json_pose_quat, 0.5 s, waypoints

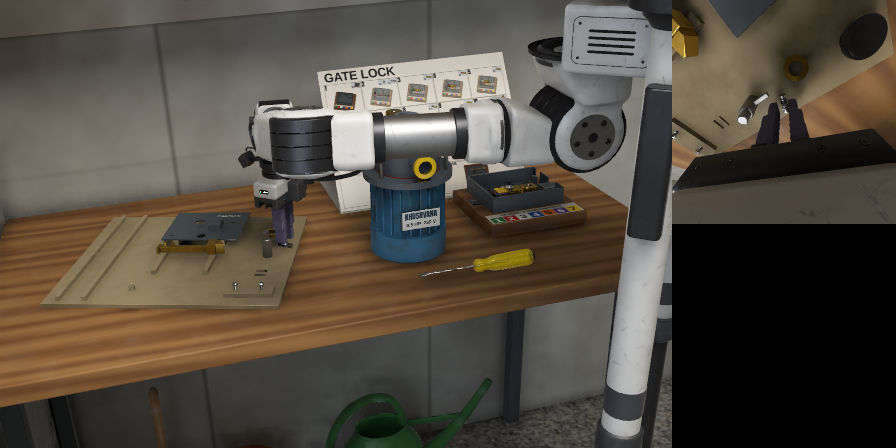R 771 -72 36, 0 0 -100, 3 -100 0, 14. Base. Camera 10 1050 663, 46 -79 -41, -88 -48 -5
{"arm": {"position": [0.771, -0.072, 0.036], "rotation": [0.000, -1.000, -0.015, -0.001], "gripper": 0.014}, "base": [0.000, 0.000, 0.000]}

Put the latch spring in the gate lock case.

{"arm": {"position": [0.771, -0.072, 0.021], "rotation": [0.000, -1.000, -0.016, -0.001]}}
